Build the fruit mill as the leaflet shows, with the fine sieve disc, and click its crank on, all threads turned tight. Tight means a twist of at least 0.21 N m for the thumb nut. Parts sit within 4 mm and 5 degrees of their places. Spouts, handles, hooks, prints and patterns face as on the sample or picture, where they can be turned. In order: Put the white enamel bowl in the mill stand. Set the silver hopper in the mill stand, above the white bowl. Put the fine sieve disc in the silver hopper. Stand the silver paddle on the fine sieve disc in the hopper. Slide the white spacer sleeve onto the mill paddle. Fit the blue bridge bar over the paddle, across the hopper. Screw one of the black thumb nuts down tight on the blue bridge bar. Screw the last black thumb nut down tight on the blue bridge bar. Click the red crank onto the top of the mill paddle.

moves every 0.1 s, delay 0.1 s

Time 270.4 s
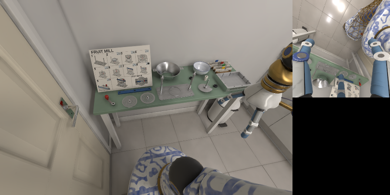C550 R591601318500600500402500480142t500418647i571541647m429541647e566541240 E489550

hold
Rt500498499i502501499m498501499
Rt500490495i509505495m491505495
Rt500481488i517510489m482510489
Rt500477483i521512484m479512484
Rt500483485i517510486m484510486
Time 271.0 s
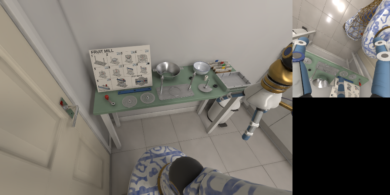C550 R591601318500600500402501480142t500404639i582547640m417548640e566541240 E489550

hold
Rt500497497
hold
hold
B502497500
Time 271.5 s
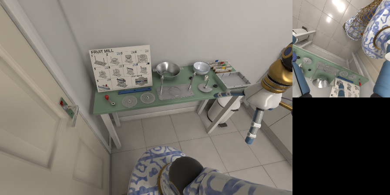C550 R591601318500600500402500480142t500391627i595555629m406555629e566541240 E489550

B507491500
B514482500
B521473500
B527465500
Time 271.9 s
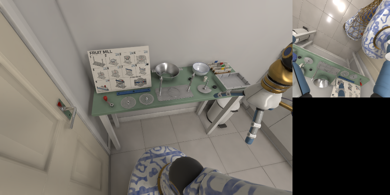C550 R591601318501600501402501480142t500391627i596555629m406555629e566541240 E489550

B532459500
B536454500
B539450500
B540449500
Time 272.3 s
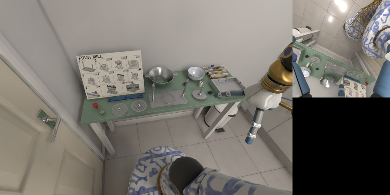C550 R591601318501600501402501480142t500391627i596555629m406555629e566541240 E489550

B540449499
B539450499
B536453500
B533458500
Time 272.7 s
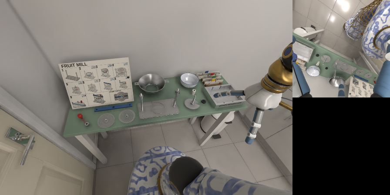C550 R591601318500600500402500480142t500391627i596555629m406555629e566541240 E489550

B528464500
B522471500
B515480500
B509489500
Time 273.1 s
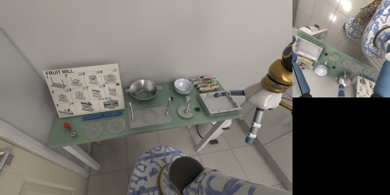C550 R591602318500600500402500480142t500391627i596555629m406555629e565541240 E489550

hold
hold
hold
hold
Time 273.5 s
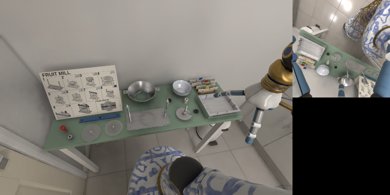C550 R591601318500600500402500480142t500391627i596555629m406555629e566541240 E489550

hold
hold
hold
R500498501500501499500
R498492504501503498500e490495503
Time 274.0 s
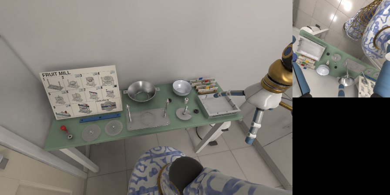C550 R591601318501600500402501480142t500391627i596555629m406555629e566541240 E489550

R495484509502505496500e480490506
R492479514503508493500e471485512
R489477521503510492500e463482519
R486478529503511492500e459482528
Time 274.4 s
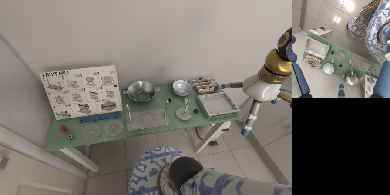C550 R589594322509600503401509490142t500391627i595555629m406555629e558537243 E489550

R484485538502511493500e460484538
R483496546502511495500e465487547
R485509551501511498500e474491554
R488522552500511501500e485496557
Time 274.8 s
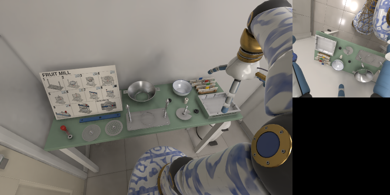C550 R582589340519598504402518507142t500391627i596555629m406555629e541530259 E489550

R492532550499510504500
R495538545500510507500e506506552
R496539539501510509500e513509543
R498535531501509510500e518509534
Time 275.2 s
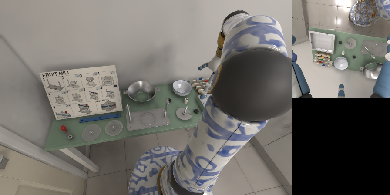C550 R579604360512599499403512523142t500391627i595555629m406555629e538530284 E489550

R499529523501507509500e517508525
R500520515502504506500e512506515
R500510508502502503500e506504506
hold
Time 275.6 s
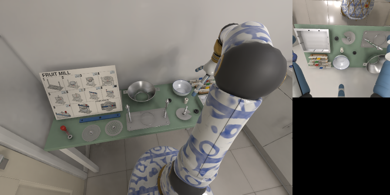C550 R578615369501600500405501532142t500391627i596555629m406555629e545534297 E489550

hold
R500499499500500500500
hold
R499501502t500504503i496498503m504497503
R497506510500501500500t500509508i491495507m509494507
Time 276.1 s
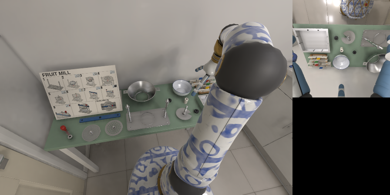C550 R578615369500600500405500532142t500391627i596555629m406555629e546534297 E489550

R495512521500503500500t500512510i489494508m511493508
R492519533500506500500t500512510i490494508m510494508
R490524541500510500500t500507505i492495506m509495506
R488527545500513500500t500505504i493496505m505497504
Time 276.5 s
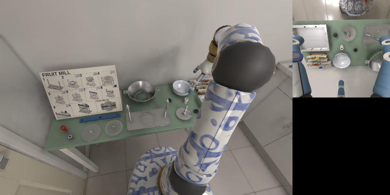C550 R576620378500600500407500537142t500403637i585549637m416548638e547538305 E489550

R488528546501515500500t500503501
R488529546501516500500t500514506i481489509m518490508
R489530545501517500500t500502502i499499501m501500501
R489532544501516500500t500510504i484491506m515491506
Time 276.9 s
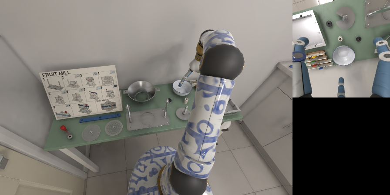C550 R571632398500600499417500556142t500411642i576544643m425544643e549549323 E489550

R489534542501515500500t500497499i506504497m494504497
R491536538501513500500t500496498i507504497m493504497
R493535530501509500500
R496530519501505500500
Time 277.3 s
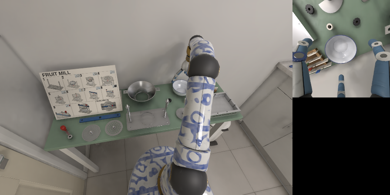C550 R566647416499600499432500573142t500413643i573543644m427543644e548567339 E489550

R498521509
R499510503
hold
R500500500
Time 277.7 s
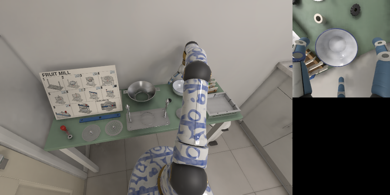C550 R565656421499600499435500576142t500410642i578545643m422545643e548575344 E489550

hold
R502502499
R508509496
R511517495
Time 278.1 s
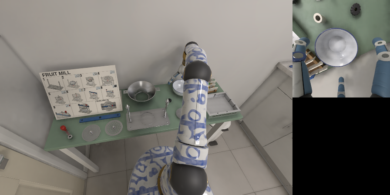C550 R565657421499600500435500576142t500410642i578545643m422545643e548575344 E489550

R508524497
R503526499
R500522500
R500516500
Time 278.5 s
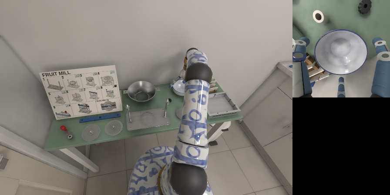C550 R568666419499600500435500576142t500410642i578545643m422545643e550578345 E489550

R500507500
hold
hold
R500500500t500505503i494497503m506496503
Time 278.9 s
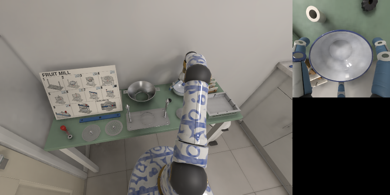C550 R568670419499600500435500576142t500410642i578545643m422545643e550579346 E489550

Rt500511505i490494504m511494504
Rt500512504i488493504m512493504
Rt500509502
Ri495497500m505497500
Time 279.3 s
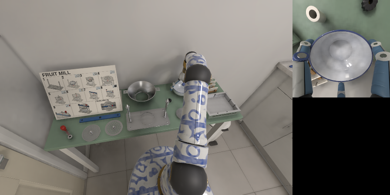C550 R568670420499600500435500576141t500421647i568539646m433539646e550579346 E489550

Rt500502500i501500500m500499500
Rt500502500i501501500m499500500
Rt500502501i492495502m507496502
Rt500509503i480489504m518490504
Rt500516504i473484503m527485503
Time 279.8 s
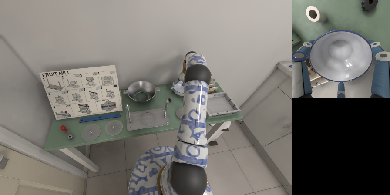C550 R568670420499600500435500576134t500424647i565537647m435537647e550579346 E489550

R500500500500500499500t500518504i477487503m524487503
Rm522488503
Rt500516503i479488503m520488503
Ri480487503
hold
R499497500
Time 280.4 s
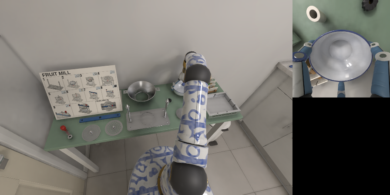C550 R568670420500600500435500576129t500425647i561536647m439535647e550579346 E489550

R498488500
R493478499
R479469497500502500500t500516504i480486503m519486503
R465466494500503500500
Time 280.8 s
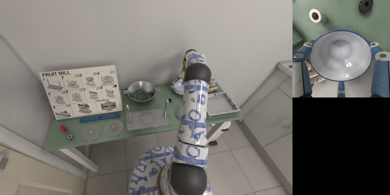C550 R567666419500600500435500576129t500425647i561536647m439535647e549577344 E489550

R456468488500504500500
R452473482500505500500
R451477476499506500500i481485503
R452480472499507500500
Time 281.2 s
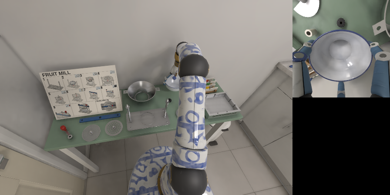C550 R549653414500600501440500580129t500424647i561535647m439535647e539563338 E489550

R454483468499507500500
R455487465499507500500m518486503
R457491461499507501500
R460494458499507501500
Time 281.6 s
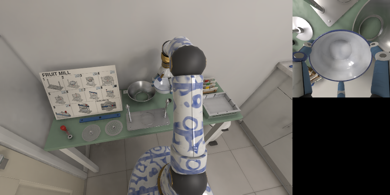C550 R529646401501600501448500586129t500424647i562535647m439535647e529550326 E489550

R463498455499507500500
R466505453499507500500i482485503m518485503
R471513452499506500500
R477520453499505500500
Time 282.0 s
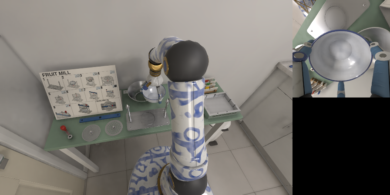C550 R512645382500600501458499591129t500423647i562535647m439534647e523541312 E489550

R485530459500504500500
R491535468499503500500i482484503m517484503
R496531481499502500500
R499523492
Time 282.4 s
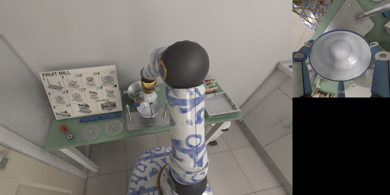C550 R505658364500600501464500593129t500423647i562534647m439534647e520539307 E489550

R500512497
hold
hold
Ri483484503m516484503
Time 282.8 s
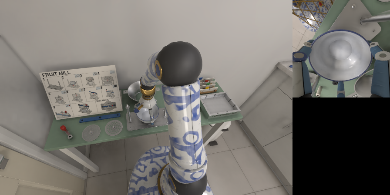C550 R505664361500600500465500594129t500423647i562534647m439534647e519540310 E489550

R501501500
R501506498500500501500
R501511496500500502500
R501511497i484483503
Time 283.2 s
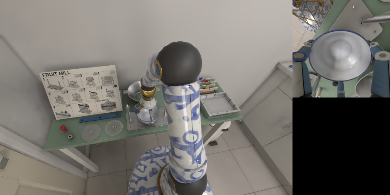C550 R505666361499600500465500593129t500423647i562534647m438533647e519541310 E489550

R500508499
hold
R500501500t500512503i489490502m510490502
Rt500503501i497498501m502498501
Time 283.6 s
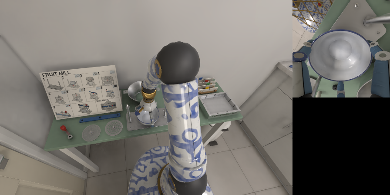C550 R505669360499600500465499594130t500422646i562534647m438533647e519542312 E489550

Rt500499500i500501500m499500500
Ri501501500m499500500
Rt500499501i501500501m499500501
Rt500499501i501500501m499500501
Rt500496500i506503501m494504501
Rt500492496i512507497m489508497
Rt500492495i512508496m489509496
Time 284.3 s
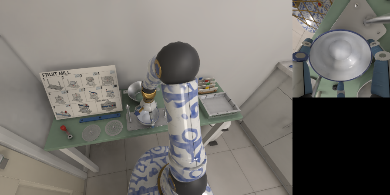C550 R505669360499600500465499594142t500415646i569538647m430538647e519542312 E489550

Rt500496497i505504497m495505497
Rt500502501i500501499m499501499
Rm501499500
Ri499500500m501499500
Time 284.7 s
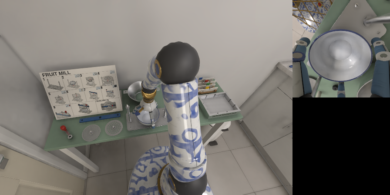C550 R505669360499600500465499594142t500411643i576543644m424544644e519542312 E489550

hold
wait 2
R500489500
R500477500501499500500t500503502i497498502m503499502
R500467501501496500500t500508503i492496503m507496503
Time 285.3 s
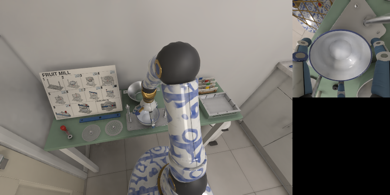C550 R505667360499600500465499594142t500413644i575543644m425543644e519541311 E489550

R499463503500491500500t500512502i489494502m511494502
R498465509499477499500t500511501i491495501m510494501
R498471514500464499500t500506500i491495500m509494500
R497478517500458500500i490494500m510494500
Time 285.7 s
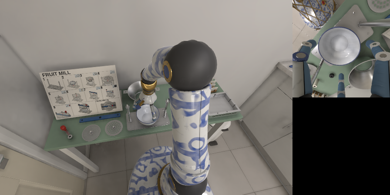C550 R504653362499600501448499586134t500425647i565537647m435537647e523536303 E489550

R497482516500459499500t500506500i490494500m510494500
R497487513500467499500t500508500i490494500m511494500
R498491508500477500500t500509500i490494500m511494500
R499496504500488500500t500508500i490494500m511494500
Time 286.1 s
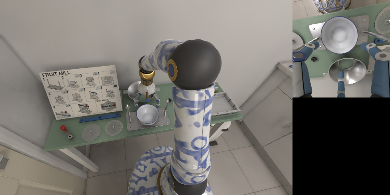C550 R503644369500600500410500543111t500432647i553531647m447530647e525537304 E489550

R500499501t500508500i490494500m511494500
Rt500509500i490494500m510494500
Rt500509500i490494500m510494500
Rt500510500i490494500m509495500
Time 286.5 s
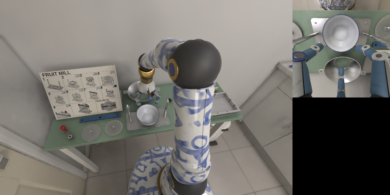C550 R503643370500600500406500533085t500442647i541524647m460523647e525537305 E489550

Rt500509500i496498500m504498500
Rt500511500i496498500m503498500
Rt500512500
Rt500502499i495497499m505497499
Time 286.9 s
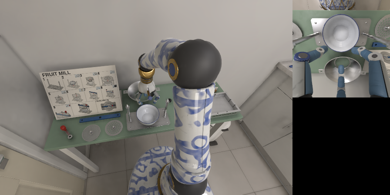C550 R503643370500600500406500533065t500455647i533519647m467519647e525537305 E489550

Rt500506498i489493497m511494497
R499499505t500501500i499500500m501500500
R496497514t500508499i495497499m505497499
R494495527t500502501i505503502m494503502
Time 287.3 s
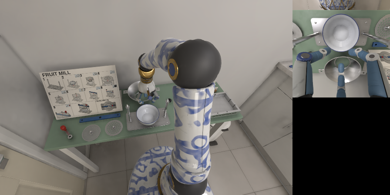C550 R503643371500600500406500533049t500462646i526515645m475515645e525537306 E489550

R491494539500501500500
R489496548500503500500i505503501m495503501
R487499552500503501500e487528537
R487505551501502501500
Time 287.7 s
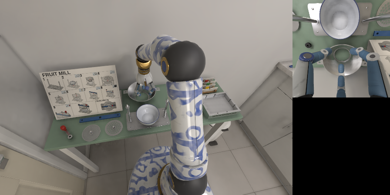C550 R499641386501600499407501535055t500464647i530517647m470517647e522544317 E489550

R489513548501502500500
R492519538501502500500
R495522523
R497517511
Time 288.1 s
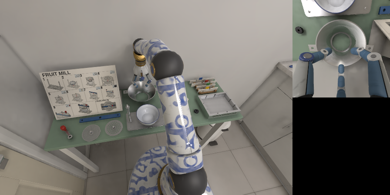C550 R494646406500600499408501538056t500464647i531518647m469518647e517559333 E489550

R499508504
hold
hold
hold
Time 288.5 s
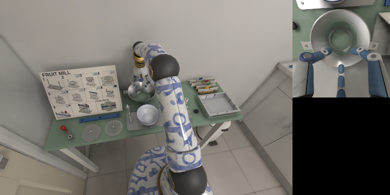C550 R493651409500600500408500538056t500464647i531518647m469518647e516563336 E489550

hold
R502504493
R505510487
R504519491
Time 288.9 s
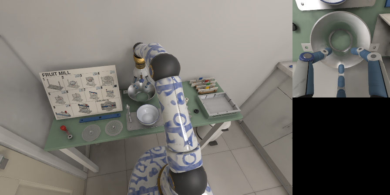C550 R494652407500600500408500538056t500464647i531518647m469518647e517562335 E489550

R501528497
R500532500
R500531500
R500531500
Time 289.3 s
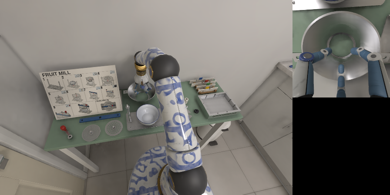C550 R495664406500600500408500538056t500464647i531518647m469518647e517564336 E489550

R500530500t500497500i502501500m498501500
R500525500t500492500i507504500m493504500
R500518500t500487500i511507500m488507500
R500509500t500484500i515508500m485509500
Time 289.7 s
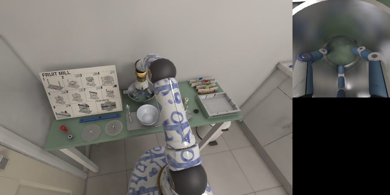C550 R495676406500600500408500538065t500459647i535520647m465520647e516570340 E489550

R500503500t500483500i516509500m483510500
Rt500476500i523513499m475514499
Rt500469498i529516497m469517497
Rt500465496i532518495m466519494
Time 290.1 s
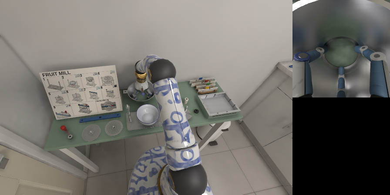C550 R494676406499600501408499538077t500453647i540523648m460523648e515570341 E489550

Rt500461494i535520493m463521492
Rt500460493i538522491m460523490
R501505499t500459491i542525489m456526488
Rt500457490i545527487m453529485
Rt500455489i549530484m450531483
Rt500454488i551531482m448532481
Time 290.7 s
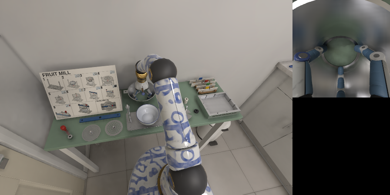C550 R494676406498600501408498538079t500451648i541523649m459522649e516570340 E489550

Rt500452487i553532479m446533478
Ri554533477m446534477
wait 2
Ri554534478
hold
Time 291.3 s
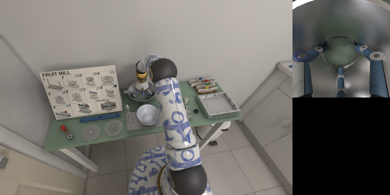C550 R495676406498600501408497538079t500451647i541523648m459522648e516570340 E489550

Rm446535478
hold
hold
Ri554535477
Rm447536477
hold
hold
Ri553535478
hold
hold
Rm447536478
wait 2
Ri553535478
Rm447537477
hold
Rm448537477
Ri553536478
hold
R500500499
R500492498
R501481494t500451488
R502468488i553534477
